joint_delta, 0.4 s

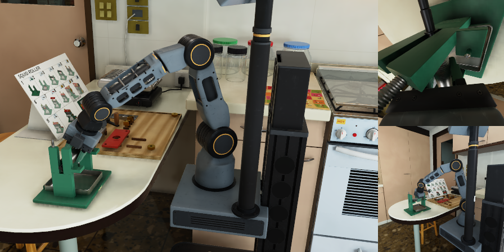R joints -32 10 112 -24 36 -42, 485 209 875, 47 1 -88, -88 -1 -47, 36. Torso joints 320. Base. Camera -53 1248 1436, 15 -91 -38, -98 -18 2

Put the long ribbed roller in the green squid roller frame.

R500509512486479517464 B500500500
